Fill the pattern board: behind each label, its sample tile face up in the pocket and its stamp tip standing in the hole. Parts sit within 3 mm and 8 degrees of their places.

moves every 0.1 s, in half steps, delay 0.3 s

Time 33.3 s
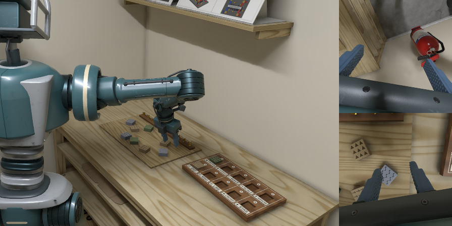C524 R507683584520595524577500436050e519592510 L342580575500600501400500493110e284545531

R436516517496490504500
R458516511498494502500
R474516508500496502500
R488512502
hold
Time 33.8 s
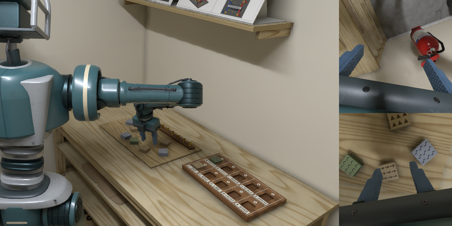C524 R485687590514596522585500447050e519604523 L342580576500600501400500493110e284545531

R500500500
hold
R500502500
R500514500
R500524498
R498528498
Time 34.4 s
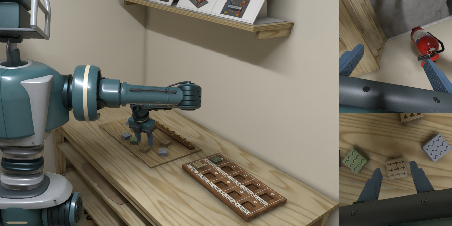C524 R481689591513597522586500448050e519607525 L342580575500600501400500493110e284545531

R500524498500500500469
R500514500
R500506500
hold
hold
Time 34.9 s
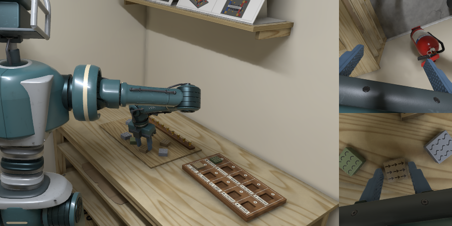C524 R481695590513597522586500448041e519609527 L342580576500600501400500493110e284545531

R504490496
R510478492
R526470484500502500500
R542470471500506500500
R563472457500508500500
R575476449498508500500
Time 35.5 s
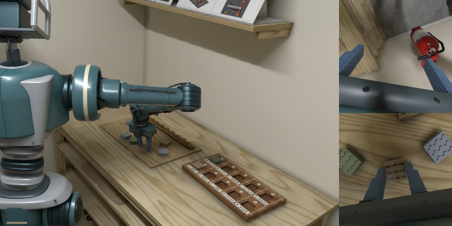C524 R482693590513597523586500449037e519608525 L342580576500600501400500493110e284545531

R583480443498508500500e491434430
R587484441500510500500
R591486437500512500500
R593488437500510500500
R591490439500510500500
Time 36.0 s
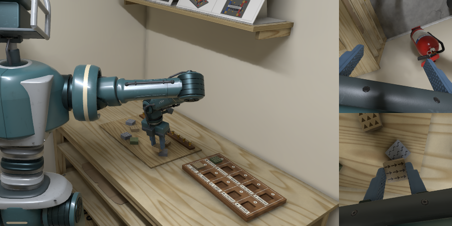C524 R498686579514597521582500443037e519592511 L342580575500600501400500493110e284545531

R591492439500510498500
R591494437498510498500
R591494437500510500500
R591496439500510500500e486488472
R591496439500510500500e490500470
